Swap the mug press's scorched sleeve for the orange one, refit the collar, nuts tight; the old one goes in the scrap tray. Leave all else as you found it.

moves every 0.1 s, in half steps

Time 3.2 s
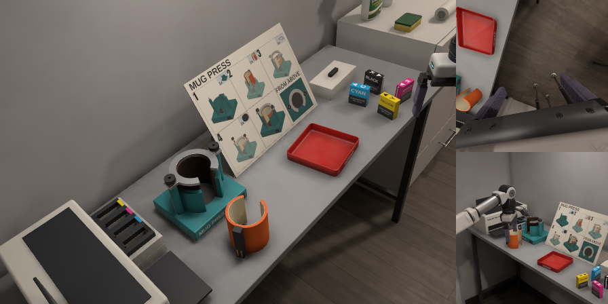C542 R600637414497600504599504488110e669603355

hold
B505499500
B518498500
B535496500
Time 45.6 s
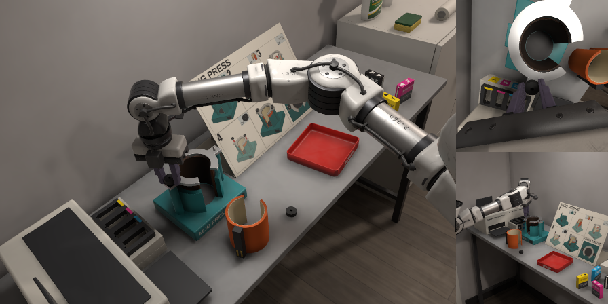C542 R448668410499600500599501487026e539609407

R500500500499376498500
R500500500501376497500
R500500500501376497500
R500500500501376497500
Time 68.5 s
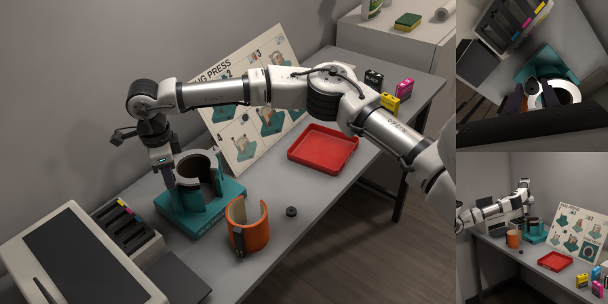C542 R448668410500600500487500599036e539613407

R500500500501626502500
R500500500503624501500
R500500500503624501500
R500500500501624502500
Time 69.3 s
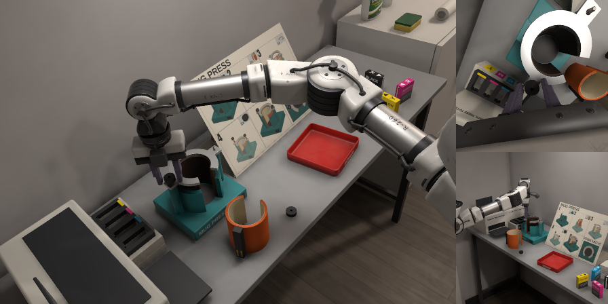C542 R448668410500600500600500495036e539609406

R500500500501624502500e500496500
R500500500501618502463
R500500500500578500500
R500500500500532500500
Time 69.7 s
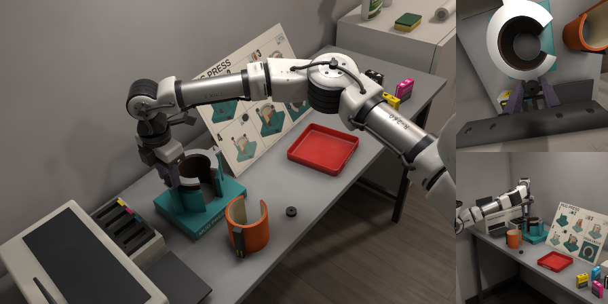C542 R448668410500600501570500428035e539607406

hold
R500500500
hold
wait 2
R500500500500452500500
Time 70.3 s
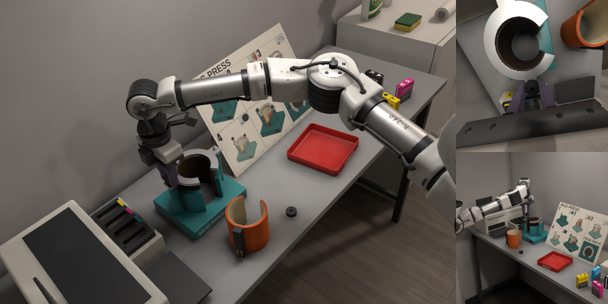C542 R448667410500600500568500427026e539607406

R500500500499402498500
R500500500499376498500
R500500500499376498500
R500498500499376498500
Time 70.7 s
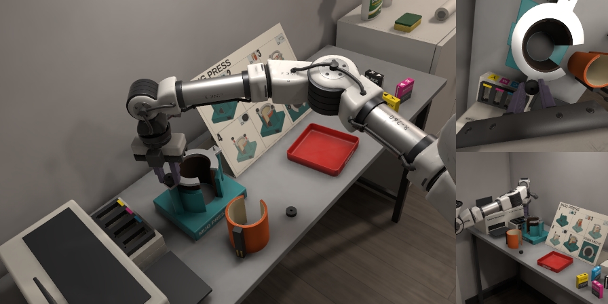C542 R448667410500600501600500493026e539609407

R500498500499374498500
R500498500498374497500
R500498500498374497500
R500498500501376497500
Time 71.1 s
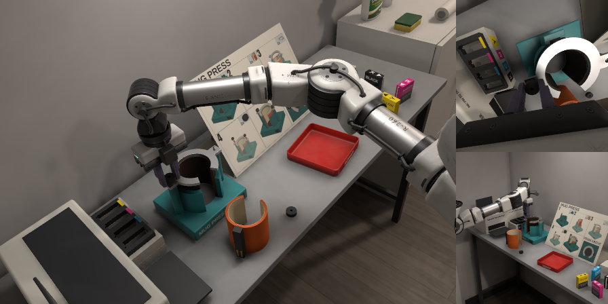C542 R448667410500600500570500572026e539611407

R500498500502376499500
R500498500501374497500
R500498500501374497500
R500498500500374500500
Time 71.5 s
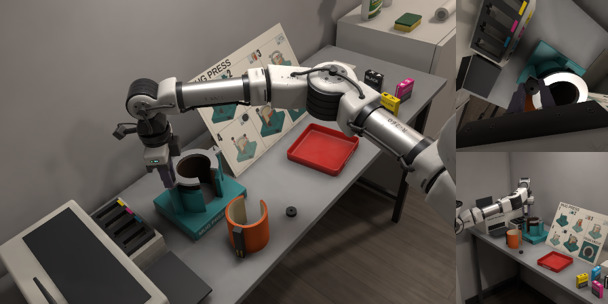C542 R448667410500600500490500599026e539613407

R500496500500376500500
R500496500500376500500
R500496500499374498500
R500496500499374498500
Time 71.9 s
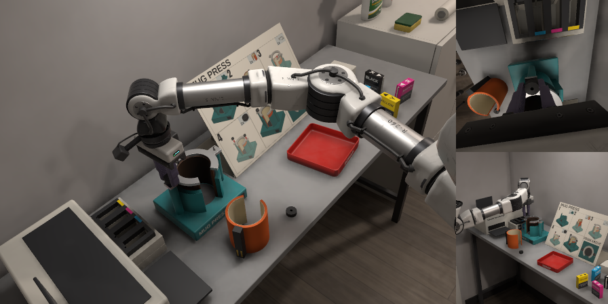C542 R448667410500600500417500556026e539614408

R500496500499374498500
R500496500499374498500
R500496500499374498500
R500498500499376498500
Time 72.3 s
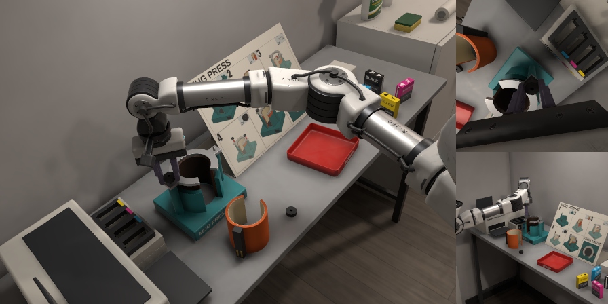C542 R448667410500600500404500473026e539615408

R500500500499376498500
R500500500499376498500
R500500500499382498500
R500500500500422500500
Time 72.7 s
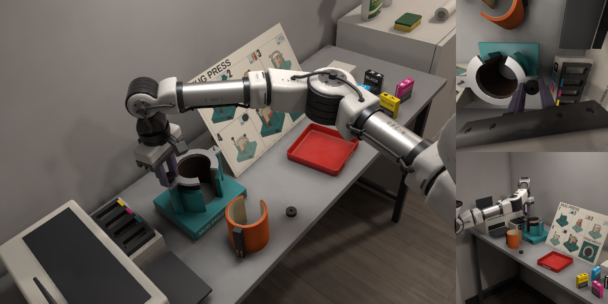C542 R448667410500600500457500410026e539616408

hold
hold
R500500500500500500500
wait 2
R502480499
